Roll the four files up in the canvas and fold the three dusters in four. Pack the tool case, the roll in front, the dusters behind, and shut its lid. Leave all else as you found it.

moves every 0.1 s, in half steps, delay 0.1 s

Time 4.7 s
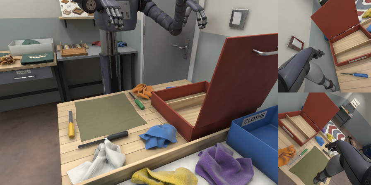C527 R469523475500600500561500421096t515488623i521606624m504606625r487607622l472604602e378448500 L574525510500600500438500579096t515512623i521394624m504394625r487393622l472396602e565539580

hold
B500500498
B500500493
B501500485
B501500476
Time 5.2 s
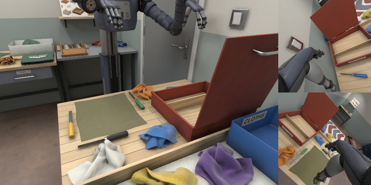C527 R466523474500600500559500419096t515488623i521606624m504606625r487607622l472604602e376448501 L572525507500600500441500581096t515512623i521394624m504394625r487393622l472396602e564539577

R496500498 B502500468
L496500498 B502500462
B502500455
L498500499 B502500449
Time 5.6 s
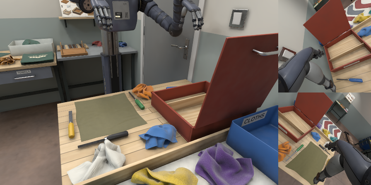C527 R453523472500600500551500414096t515488623i521606624m504606625r487607622l472604602e366448510 L562526494500600500449500586096t515512623i521394624m504394625r487393622l472396602e561539564

B503500443
L498498499 B504500438
R497500501 B504500433
B503500428
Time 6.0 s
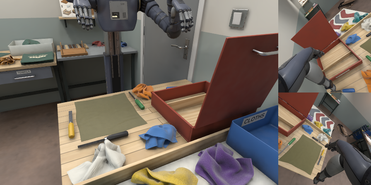C527 R427523474500600500532500405096t515488623i521606624m504606625r487607622l472604602e351448526 L538526471500600500468500595096t515512623i521394624m504394625r487393622l472396602e553539543

B503500424
B504500421
B505500419
L500500500 B505500416
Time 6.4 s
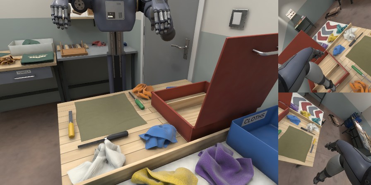C527 R399523482500600500508500400096t515488623i521606624m504606625r487607622l472604602e337448550 L505525453500600500492500600096t515512623i521394624m504394625r487393622l472396602e538539520

B504500415
B504500415
B504500415
B504500416
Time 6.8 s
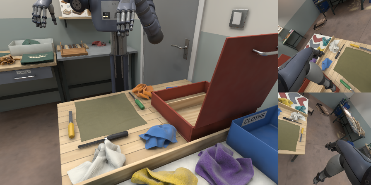C527 R374523495500600500486500401096t515488623i521606624m504606625r487607622l472604602e329448579 L472525444500600500514500599096t515512623i521394624m504394625r487393622l472396602e516539499

B504500418
B505500421
B504500423
B504500427
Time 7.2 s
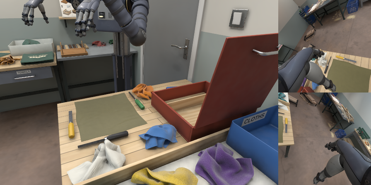C527 R350523517500600500460500408096t515488623i521606624m504606625r487607622l472604602e328448607 L431526442500600500540500592096t515512623i521394624m504394625r487393622l472396602e491539485

B504500431
B504500437
B503500442
R501500498 B502500449
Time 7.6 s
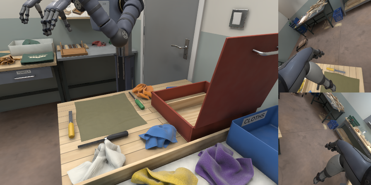C527 R337523536500600500444500417096t515488623i521606624m504606625r487607622l472604602e332448629 L403525447500600500556500583096t515512623i521394624m504394625r487393622l472396602e468539478

L503500499 B502500455
B502500462
R503498499 L503500499 B502500469
B502500476
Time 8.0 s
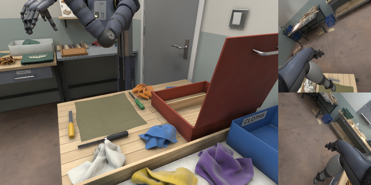C527 R331523548500600500435500424096t515488623i521606624m504606625r487607622l472604602e337448642 L387525453500600500565500576096t515512623i521394624m504394625r487393622l472396602e454539476

R502500496 B501500484
L504500497 B500500491
B504500497
B516500500
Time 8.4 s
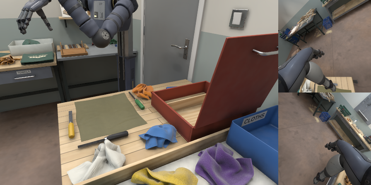C527 R330523551500600500434500425096t515488623i521606624m504606625r487607622l472604602e338448645 L384525454500600500566500575096t515512623i521394624m504394625r487393622l472396602e450539476

B531500501
B544500499
B552500499
B555500499
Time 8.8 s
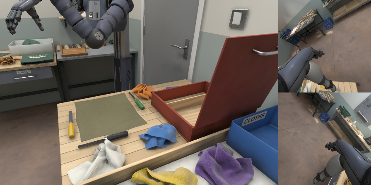C527 R319523537500600500434500425096t515488623i521606624m504606625r487607622l472604602e327448632 L373525441500600500566500575096t515512623i521394624m504394625r487393622l472396602e439539463

B550500499
B539500499
B524500499
hold
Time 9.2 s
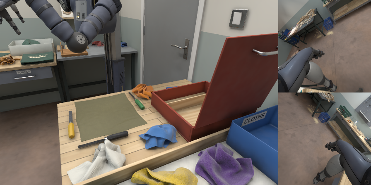C527 R306524523500600500434501425096t515488623i521606624m504606625r487607622l472604602e315448619 L360526427500600500566499575096t515512623i521394624m504394625r487393622l472396602e428539450

hold
hold
hold
hold
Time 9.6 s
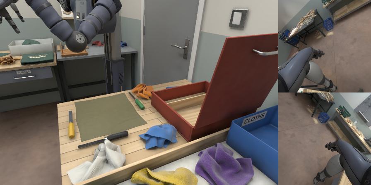C527 R308523525500600500433500425096t515488623i521606624m504606625r487607622l472604602e316448619 L361525429500600500567500575096t515512623i521394624m504394625r487393622l472396602e427539450

hold
hold
hold
hold
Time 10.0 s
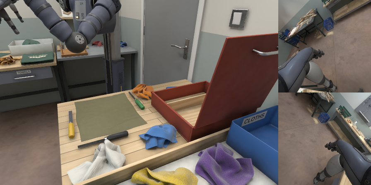C527 R307523524500600500434500425096t515488623i521606624m504606625r487607622l472604602e315448619 L361525428500600500566500575096t515512623i521394624m504394625r487393622l472396602e428539450

hold
B500500501
B501500506
B503500514
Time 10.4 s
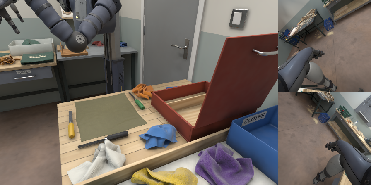C527 R307523523500600500434500425096t515488623i521606624m504606625r487607622l472604602e315448618 L362525427500600500566500576096t515512623i521394624m504394625r487393622l472396602e428539450

B504500523
R502500496 B506500532
L502502496 B507500540
B509500547
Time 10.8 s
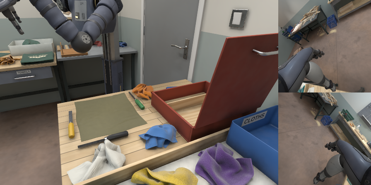C527 R310523511500600500441500419096t515488623i521606624m504606625r487607622l472604602e309448606 L373525420500600500559500581096t515512623i521394624m504394625r487393622l472396602e437539448

L504500497 B510500554
R501500498 B512501561
L503500499 B513501567
B513501571
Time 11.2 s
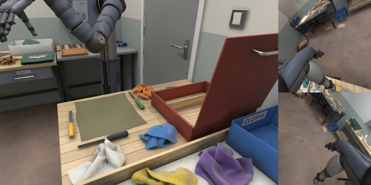C527 R319523487500600500456500410096t515488623i521606624m504606625r487607622l472604602e301448580 L397525409500600500544500590096t515512623i521394624m504394625r487393622l472396602e455539448

B514501575
R503498499 B515501579
B515501581
B515501582
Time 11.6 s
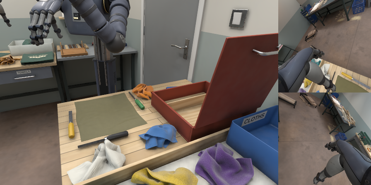C527 R336523458500600500478500402096t515488623i521606624m504606625r487607622l472604602e297447545 L430525401500600500522500598096t515512623i521394624m504394625r487393622l472396602e478539452

B515501583
B515501583
B515501581
B515501578
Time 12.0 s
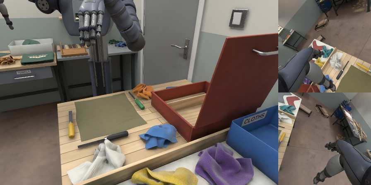C527 R362523434500600500503500400096t515488623i521606624m504606625r487607622l472604602e303447508 L467526401500600500497500600096t515512623i521394624m504394625r487393622l472396602e500539463

B514501575
B513501571
B512501565
B511501559
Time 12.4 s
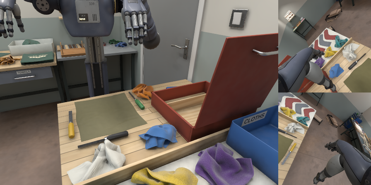C527 R388523418500600500524500403096t515488623i521606624m504606625r487607622l472604602e314447478 L498526408500600500476500597096t515512623i521394624m504394625r487393622l472396602e517539476

R498500504 B510501553
B509501546
B507501538
B505501530
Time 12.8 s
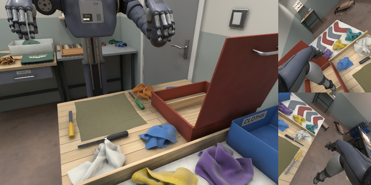C527 R407523411500600500538500407096t515488623i521606624m504606625r487607622l472604602e326448460 L517526417500600500462500593096t515512623i521394624m504394625r487393622l472396602e527539487

R497498501 L497498501 B504501521
R496498503 L496498500 B503501512
R495500502
hold
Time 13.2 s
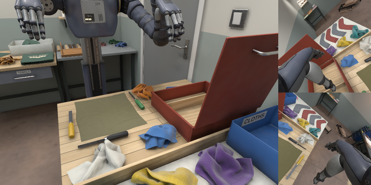C527 R413523409500600500542500409096t515488623i521606624m504606625r487607622l472604602e329448455 L523526420500600500458500591096t515512623i521394624m504394625r487393622l472396602e529539490

hold
hold
hold
hold
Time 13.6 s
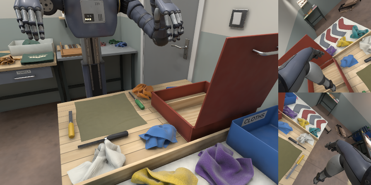C527 R412523410500600500542500409096t515488623i521606624m504606625r487607622l472604602e329448455 L522525420500600500458500591096t515512623i521394624m504394625r487393622l472396602e529539490

hold
hold
B500500500
R498500499
R492498494
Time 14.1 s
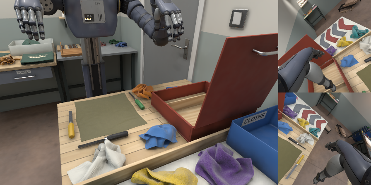C527 R412523409500600500542500409096t515488623i521606624m504606625r487607622l472604602e329448455 L522525420500600500458500591096t515512623i521394624m504394625r487393622l472396602e529539490

R479498484
R466498475500502500500
R452500466499502502500
R439504461e464534517
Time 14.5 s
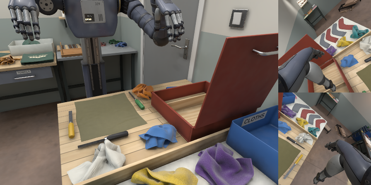C527 R407523405500600500541500409096t515488623i521606624m504606625r487607622l472604602e323453457 L522526420500600500458500591096t515512623i521394624m504394625r487393622l472396602e529539490

R431512459502500501500
R425520458504498500500
R421534461506494501500
R424548464509490500500
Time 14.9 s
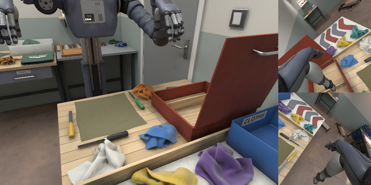C527 R392526396500600502542502409096t515488623i521606624m504606625r487607622l472604602e313466460 L522525420500600500458500591096t515512623i521394624m504394625r487393622l472396602e529539490

R430564470509484500500
R444580477510478498500e470598500
R463594485511470497500e480610492
R484606492511464497500e491612482
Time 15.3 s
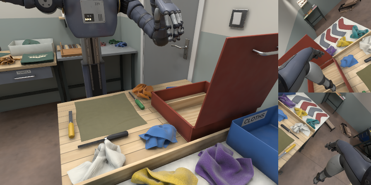C527 R378544390501599511557509418096t515488623i521606624m504606625r487607622l472604602e306487460 L522525420500600500458500591096t515512623i521394624m504394625r487393622l472396602e529539490

R509612496509456496500e505612473
R535614503507450495500e521608464
R554612508504446493500e532598460
R573604511499442493500e545588454
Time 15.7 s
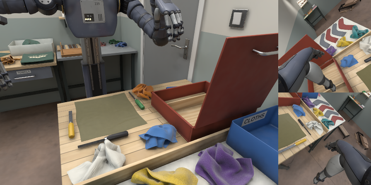C527 R382565391500599517579510440096t515488623i521606624m504606625r487607622l472604602e310510453 L522525420500600500458500591096t515512623i521394624m504394625r487393622l472396602e529539490

R584596517497438494500e554576449
R592582519495438493500e561564449
R594570518490440493500e565554450
R592560519488442493500e565542453
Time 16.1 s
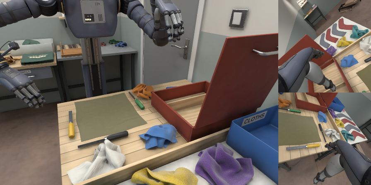C527 R403587394498599513599503486096t515488623i521606624m504606625r487607622l472604602e323524442 L522525420500600500458500591096t515512623i521394624m504394625r487393622l472396602e529539490

R583548519489446494500e564530455
R574538519489450494500e560520459
R564530516489458494500e552512466
R551522511490466497500e544508473
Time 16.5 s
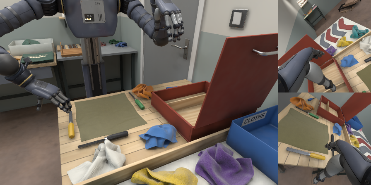C527 R419596398499600505597500523096t515488623i521606624m504606625r487607622l472604602e336529434 L522526420500600500458500591096t515512623i521394624m504394625r487393622l472396602e529539490

R538514509492472498500e535504480
R526510507495480497500e523500487
R514504503496490498500e513500493
hold
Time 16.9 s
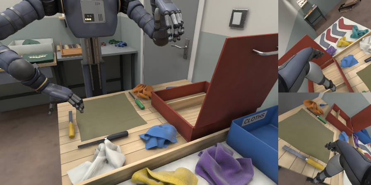C527 R425598399500600500593500538096t515488623i521606624m504606625r487607622l472604602e342530430 L522526420500600500458500591096t515512623i521394624m504394625r487393622l472396602e529539490

hold
R499500502
hold
Rt500505501i500496501m500495500r500495500l500497502 L499502502500502500500t500495501i500504501m500505500r500505500l500503502
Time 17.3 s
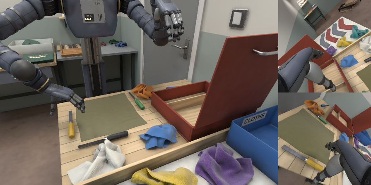C527 R426598399500600500593500538096t515488623i521606624m504606625r487607622l472604602e342530430 L522525420500600500458500591096t515512623i521394624m504394625r487393622l472396602e529539490

Rt500512501i500488501m500488500r500488500l500491505 L496510507500508500500t500489501i500512501m500512500r500512500l500509505
Ri500488501m500488500r500488500 L491520513500514500500t500489501i500512501m500512500r500512500e516512525
R500502500t500513500i500488500m500488500r500488500l501491504 L487532520500524500500t500487500i500512500m500512500r500512500l501509504e529516540
Rt500512500i500489500m500488500r500488500l501490503 L484542526500530500500t500488500i500511500m500512500r500512500l501510503e534520552
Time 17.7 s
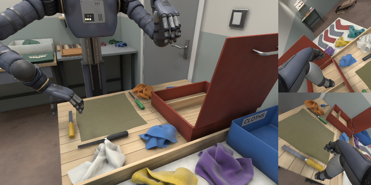C527 R425599399500600500593500537074t515503624i521591626m504592625r488592622l472594607e342530430 L520531423500600500471500596074t515498624i521409626m504408625r488408622l472406607e532541494

Rt500513500i500489500m500488500r500488500l501491502 L482548529500534500500t500488500i500511500m500512500r500512500l501509502e532522555
Rt500507500i500496500m500495500r500495500l500492501 L481548528499534502500t500494500i500502500m500502500r500506500e520524551
R500500500t500505500i500496500m500495500r500495500l500495500 L481546528499534502500t501483499i500508500m500504500r500505500l500505500
Rt500504500m500499500 L481546528500532500500t500497500i500502500m500501500
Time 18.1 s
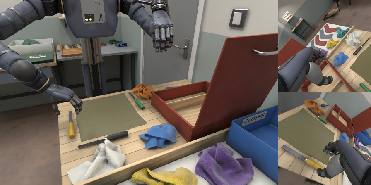C527 R426599399500600500593500537055t515512624i521583626m504583625r488583622l473584609e342530430 L516541429500600500496500600051t516484624i521418626m504416625r488417622l473416609e537547506

R499502502t501516498i500491499m500495499 L482546526502532501500t501485498i500510499m500507499
R499502502t500505500i500497500m500498500 L483546527502534501500t499505500i500500499m500503500
Rt500497500i500501500 L483548527500534500500i500499500
Ri500503500 L482548529500532500500
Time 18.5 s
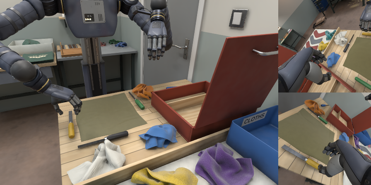C527 R426599399500600500593500537047t515517624i521579625m504580625r488581622l473583609e342530431 L512551435500600500521500598049t515484624i521420625m504420625r488419622l473417609e537552515

R500500500 L481546528500532500500
R500502500 L482546526500534500500
L482546526499534502500
L483546527499532502500
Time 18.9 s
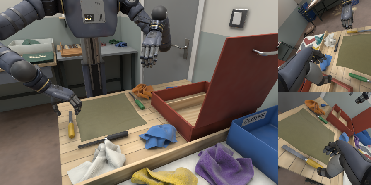C527 R426599399500600500593500537051t515514624i521580625m504580625r488581622l473583609e342531431 L508561441500600500544500590052t515486624i521420625m504420625r488419622l473417609e538556524

R500500500 L483546527500532500500
L482546526500534500500
R500502500 L482548525502534501500
R500504500 L485552524502532501500
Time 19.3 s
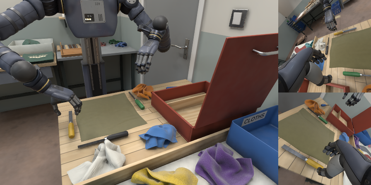C527 R426599399500600500593500537051t515514624i521580625m504580625r488581622l473583609e342531431 L504570445500600500563500578052t515486624i521420625m504420625r488419622l473417609e537558531

R500508500 L485564524500530500500
R500514500 L487576525500530500500
R500518500 L487584525500530500500e485518528
R500520500 L491588522500528500500e482518525
